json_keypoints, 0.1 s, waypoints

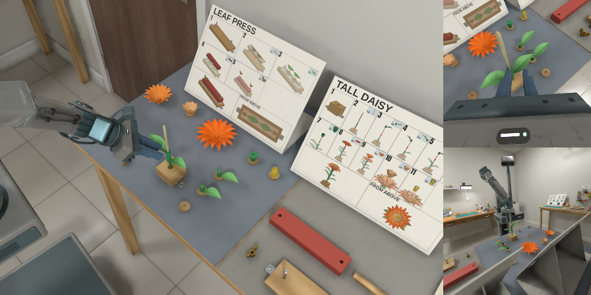R 491 -179 945, 63 -35 -69, -49 -87 -1, 20. Camera 174 -798 1793, 41 47 -78, 76 -65 0
{"arm": {"points": [415.1, -136.8, 1027.5, 500.8, -161.4, 944.7, 481.0, -196.6, 944.5]}}

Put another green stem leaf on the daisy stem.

{"arm": {"points": [396.9, -167.7, 1020.0, 486.8, -172.0, 938.1, 475.5, -210.7, 937.6]}}
